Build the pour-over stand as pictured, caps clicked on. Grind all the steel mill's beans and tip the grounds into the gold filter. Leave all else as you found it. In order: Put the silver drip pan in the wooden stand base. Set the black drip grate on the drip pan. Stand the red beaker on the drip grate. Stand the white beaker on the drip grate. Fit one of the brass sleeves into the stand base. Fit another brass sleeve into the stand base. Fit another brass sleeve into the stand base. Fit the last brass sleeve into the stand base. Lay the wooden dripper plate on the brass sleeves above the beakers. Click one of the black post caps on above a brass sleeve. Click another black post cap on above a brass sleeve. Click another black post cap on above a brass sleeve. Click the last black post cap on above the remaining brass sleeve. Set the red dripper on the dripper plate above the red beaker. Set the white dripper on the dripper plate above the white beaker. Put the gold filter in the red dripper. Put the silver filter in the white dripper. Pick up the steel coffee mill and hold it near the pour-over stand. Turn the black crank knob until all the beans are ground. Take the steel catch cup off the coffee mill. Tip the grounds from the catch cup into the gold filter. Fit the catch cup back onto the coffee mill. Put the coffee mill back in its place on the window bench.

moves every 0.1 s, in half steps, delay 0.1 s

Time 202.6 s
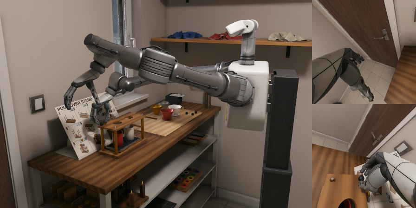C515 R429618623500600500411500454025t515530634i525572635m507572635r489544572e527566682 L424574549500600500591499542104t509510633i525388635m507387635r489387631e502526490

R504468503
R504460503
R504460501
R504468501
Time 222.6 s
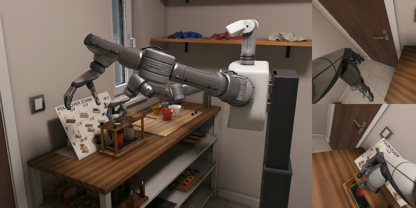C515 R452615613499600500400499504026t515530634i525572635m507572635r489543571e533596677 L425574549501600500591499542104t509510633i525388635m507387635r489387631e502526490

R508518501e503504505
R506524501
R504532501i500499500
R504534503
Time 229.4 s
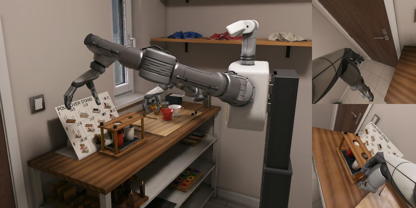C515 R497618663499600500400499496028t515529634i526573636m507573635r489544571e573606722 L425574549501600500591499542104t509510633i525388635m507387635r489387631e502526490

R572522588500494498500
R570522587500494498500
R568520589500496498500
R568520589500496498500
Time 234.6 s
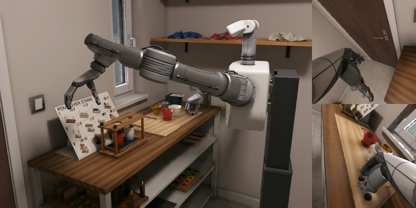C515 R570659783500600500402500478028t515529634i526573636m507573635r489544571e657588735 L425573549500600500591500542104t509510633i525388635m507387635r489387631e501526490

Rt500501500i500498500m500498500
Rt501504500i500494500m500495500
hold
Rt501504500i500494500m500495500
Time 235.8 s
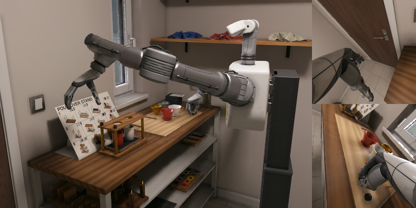C515 R570659783500600500402500478010t516536635i526561636m506562635r489544569e657587735 L425573549500600500591500542104t509510633i525388635m507387635r489387631e501526490

Rt501516495i498491497m500493497r500500497
Rt501515495m500492496r500500497
Rt501515495r500500497
Rt501515495r500501497
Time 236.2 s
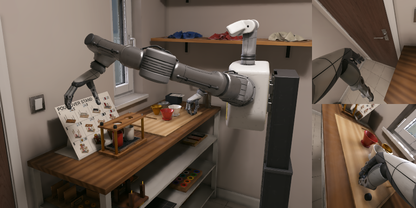C515 R570659783500600500402500478009t516536634i525561636m507562635r489544565e657587735 L425573549500600500591500542104t509510633i525388635m507387635r489387631e501526490

Rt501515495m500493497r500501497
R500494498t501515495r500501497
R500478498t501515495r500501497
R499458494t501516495
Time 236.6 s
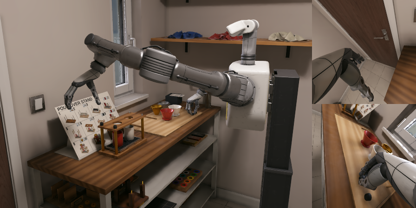C515 R570659783500600500402500478009t516536634i525561636m507562635r489545562e657587735 L425573549500600500591500542104t509510633i525388635m507387635r489387631e501526490

R487442481t501516495r500501499
R471436467t501515495r500501499
R450436451t501515495
R438442438t500515495
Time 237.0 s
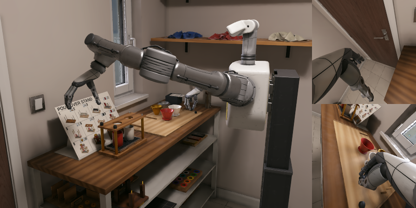C515 R565647778500600500402500478009t516536634i525561636m507562635r489546560e659580736 L425573549500600500591500542104t509510633i525388635m507387635r489387631e501526490

R431450431t500515495
R428454426t500515495e473474514
R428458426t500515495
R428460426t500515495
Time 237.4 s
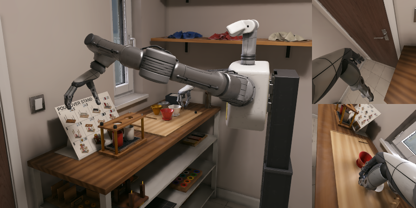C515 R550637764500600500402500478009t516536634i525561636m507562635r489546560e655574739 L425573549500600500591500542104t509510633i525388635m507387635r489387631e501526490

R428462426t500515495
R426462426t500515495
R426464426t500515495
R426466424t500515495
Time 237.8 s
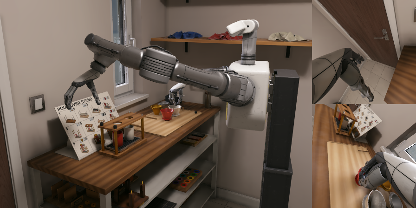C515 R534629749500600500402500478009t516536634i525561636m507562635r489546560e647573742 L425573549500600500591500542104t509510633i525388635m507387635r489387631e501526490

R426466426t500515495
R426468426t500515495
R426468424t500515495
R426468424t500515495
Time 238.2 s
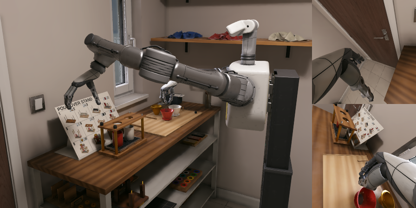C515 R516622731500600500402500478009t516536634i525561636m507562635r489546560e628581744 L425573549500600500591500542104t509510633i525388635m507387635r489387631e501526490

R426468426t500515495
R426468424t500515495
R426470424t499515495
R426470426t499515495
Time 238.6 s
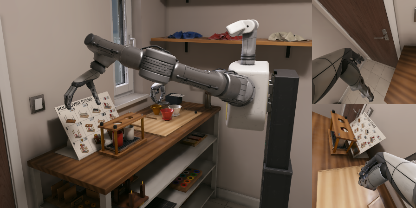C515 R500616716500600500402500478009t516536634i525561636m507562635r489546560e608586742 L425573549500600500591500542104t509510633i525388635m507387635r489387631e501526490

R426470426t499515495
R426470424t499515495
R426472424t499515495
R426472426t499515495
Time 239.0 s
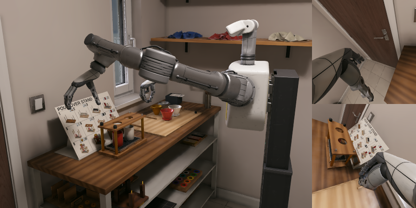C515 R484610700500600500402500478009t516536634i525561636m507562635r489546560e587588736 L425574549500600500591500542104t509510633i525388635m507387635r489387631e502526490

R426474426t499515495
R428476426t499515495
R431480429t499515495
R440486439t499515495
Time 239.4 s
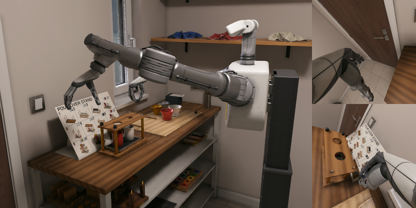C515 R468606684501600500402501478009t516536634i525561636m507562635r489546560e567587727 L424574549500600500591500542104t509510633i525388635m507387635r489387631e502526490

R453496453t499515495
R469506468t499515496
R487512483t499515496
R499516496t499515495
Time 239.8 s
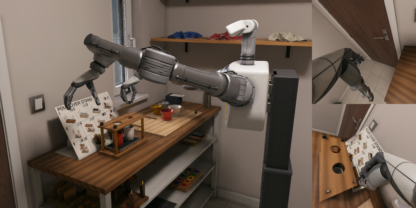C515 R460606677500600500402500478009t516536634i525561636m507562635r489546560e559587721 L424574549500600500591499542104t509510633i525388635m507387635r489387631e502526490

R504512501t499515495
R504506503t499515495
R504502501t498515495
R504502501t498515495
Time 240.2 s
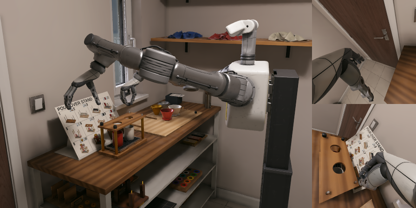C515 R460609677500600500402500478009t516536634i525561636m507562635r489546560e559589721 L425574549500600500591500542104t509510633i525388635m507387635r489387631e502526490

R502502500t498515495
Rt498515495
Rt498515495
R504498501t498515495
Rt498515495
Rt498515495
Rt498515495
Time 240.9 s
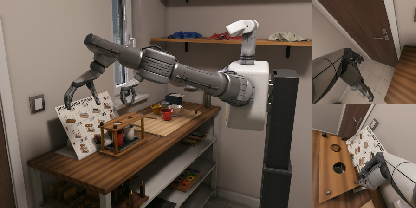C515 R460609677500600500402500478009t516536634i525561636m507562635r489546560e559589721 L424574549500600500591500542104t509510633i525388635m507387635r489387631e502526490

Rt498515495
R504498503t498515495
R503500505t498515495
Rt498515495
Rt498515495
R504498501t497515495
Rt497515495
R504506499t497515495
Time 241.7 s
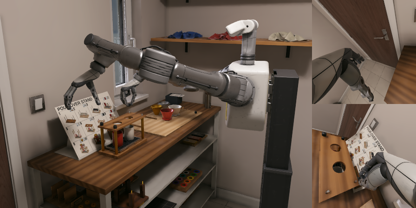C515 R461609677500600500402500478009t516536634i525561636m507562635r489546560e560589721 L424574549500600500591500542104t509510633i525388635m507387635r489387631e502526490

R507522497t497515495
R507532495t497515496
R507534497t497515496
R504526499t497515495
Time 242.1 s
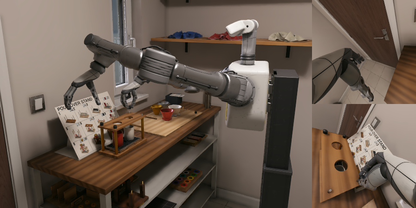C515 R461614676500600500402500478009t516536635i525561636m507562635r489546560e561592721 L424574549500600500591499542104t509510633i525388635m507387635r489387631e502526490

R502518500t497515495
R502512500t497515495
R504506501t497515495
R504502501t497515495
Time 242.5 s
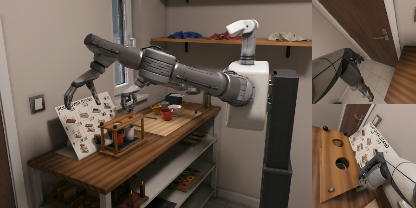C515 R461618676500600500402500478009t516536634i525561636m507562635r489546560e562594720 L424574549500600500591499542104t509510633i525388635m507387635r489387631e502526490

Rt497515495
Rt497515495
Rt497515495
Rt497514495i499491496
R504500501t497511497i499493497m499495498
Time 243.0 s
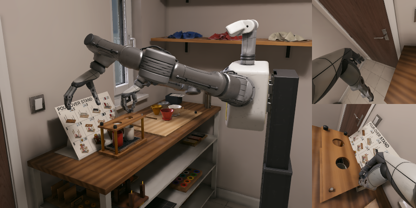C515 R461619676500600500402500478009t516536634i525561636m507562635r489546560e562595720 L424574549500600500591499542104t509510633i525388635m507387635r489387631e502526490

R504502501t498509498i499495498m500496499
R504504501t499505499i499498499m500498499
Rt500500499i500500501m501500500
Rt500500499i500501500
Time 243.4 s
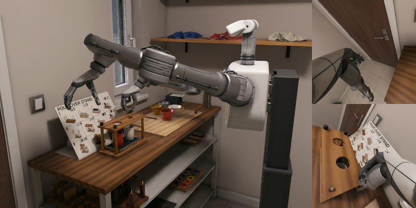C515 R461619676500600500402500478010t516535635i526561636m507563636r489546560e562595720 L424574549501600500591499542104t509510633i525388635m507387635r489387631e502526490

Rt500499500m500500499
R502498500t500499500i499501499m500501499
Rt500499500i499501500
Rt499496500i499505500m500505500r500500501
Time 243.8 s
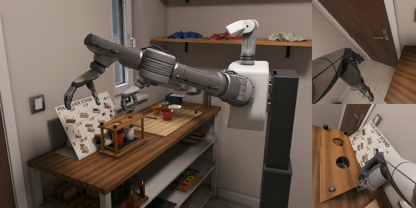C515 R461619676500600500402500478014t516534634i526562636m507564635r489546560e562595720 L424574549500600500591500542104t509510633i525388635m507387635r489387631e502526490

Rt499494500i500512500m500509500r500498505
Rt499496500i500510500m500507501r500497507
Rt500499500i500505500m500503501r500497507
Ri500499500r500499506
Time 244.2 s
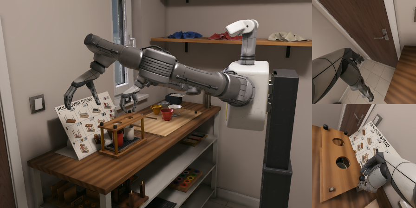C515 R461619676500600500402500478028t515529634i525573636m507572635r489544566e562595720 L424574549500600500591500542104t509510633i525388635m507387635r489387631e502526490

Rt500501500
R504490501i500499500
R506476503r500500501
R513472508
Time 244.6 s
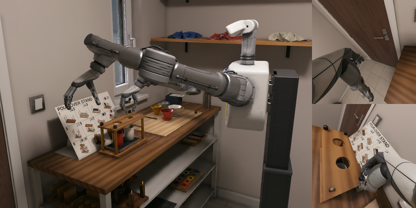C515 R461617676500600500402500478026t515529634i525571636m507572636r489543571e562594720 L424574549501600500591499542104t509510633i525388635m507387635r489387631e502526490

R525480517
R529496519
R524506516
R512514510
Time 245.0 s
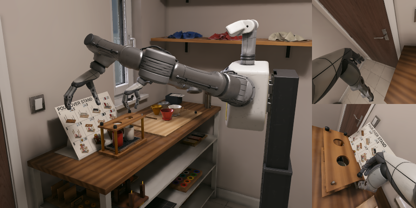C515 R466616680499600500402499478026t515529634i525572636m507572636r489543571e566594723 L425573549500600500591500542104t509510633i525388635m507387635r489387631e502526490

R505518505
R504526501
R504532503
R506536503
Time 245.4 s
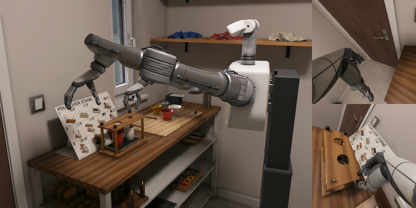C515 R466616679497600499402497478025t515529634i525570635m507572636r489543571e567595724 L425573548500600500591500542104t509510633i525388635m507387635r489387631e501526490

R505536505i501502501
hold
Ri501503502
hold
Ri501504502
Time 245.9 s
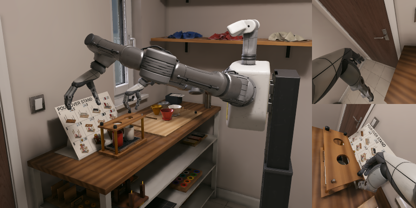C515 R466617680496600499403496478025t515529634i525569634m507572636r489543571e567595724 L425574549500600500591500542104t509510633i525388635m507387635r489387631e501526490

Ri501505503
R508524503
R508508503i501506503
R498498498
R486494489
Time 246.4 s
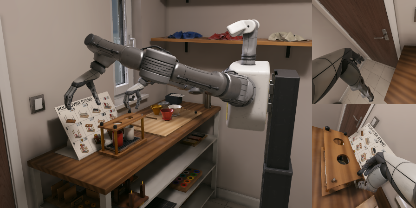C515 R466616680498600499402498478026t515529634i526571636m507572636r489543571e566594724 L424574549500600500591500542104t509510633i525388635m507387635r489387631e501526490

R479498482i500505501
R483506483i499500499
R490514486i499497499
R497518495i500497499
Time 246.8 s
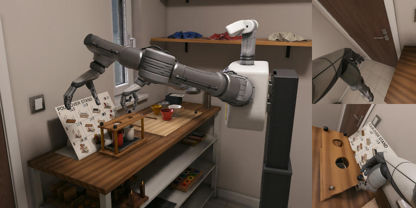C515 R462617676500600500402500478027t515529634i525574636m507572636r489543571e562594720 L424574549500600500591499542104t509510633i525388635m507387635r489387631e502526490

R502516500
hold
hold
hold
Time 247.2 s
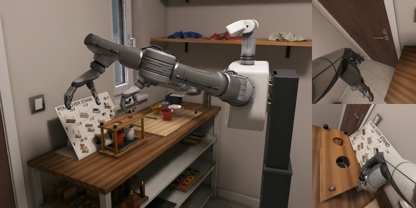C515 R461620676500600500402500478026t515529634i526572636m507572636r489543571e562595720 L424574549500600500591500542104t509510633i525388635m507387635r489387631e502526490

Rt501503500i500495500m500495500
Rt501505500i500494500m500494500
Ri500494499m500494499
Rt501504500i500493499m500493499
Rt501504500
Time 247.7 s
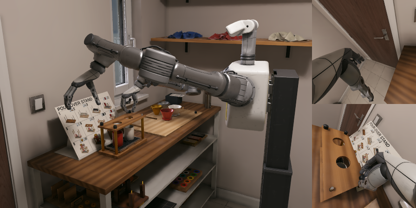C515 R461620676500600500402500478015t516534634i526565635m507566635r489543571e562595720 L425574549500600500591500542104t509510633i525388635m507387635r489387631e502526490

Rt501504500i500496500m499500500
Rt500502499i499500500m499498499
Rr500501499
Rr500501498
Ri500499499
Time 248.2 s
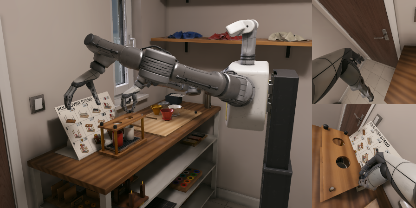C515 R461620676500600500402500478012t516535634i526564635m507564636r489544569e562595720 L424574549500600500591499542104t509510633i525388635m507387635r489387631e502526490

Rt500501500
hold
R504496501
R504490501r500500499
R502488500
R502490500t499501500
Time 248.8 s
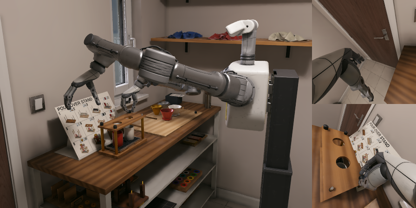C515 R461619676500600500402500478012t516535634i526564635m507564636r489544568e562595720 L424574549501600500591499542104t509510633i525388635m507387635r489387631e502526490

R504494501
R504496501
Rt500501499
hold
Rt500501500
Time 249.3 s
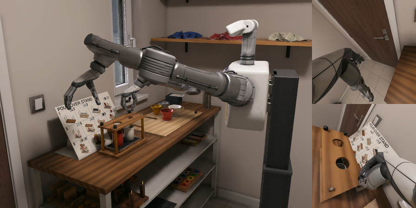C515 R461618676500600500402500478010t516537634i526563635m506563635r489544568e562595720 L424574549500600500591500542104t509510633i525388635m507387635r489387631e502526490

Rt500500501
Rt499497501i500504501m500503500r500500502
Rt499494500i500507501m500507500r500499503
Rt499494500i500508501m500508500
Ri500505500
hold
